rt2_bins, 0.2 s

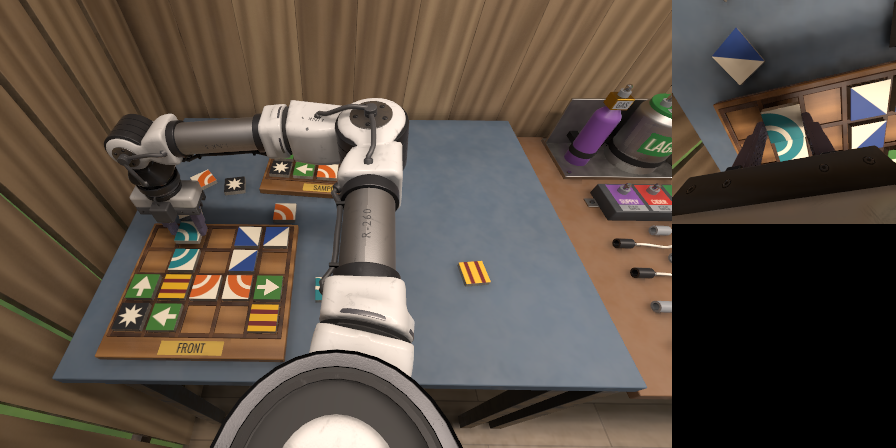R 656 308 54, 2 0 -100, -1 -100 0, 49. Base. Head 0 52. Camera 245 0 595, 62 0 -79, 0 -100 0

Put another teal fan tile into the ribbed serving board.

0 129 128 122 128 128 128 164 128 128 128 128 128
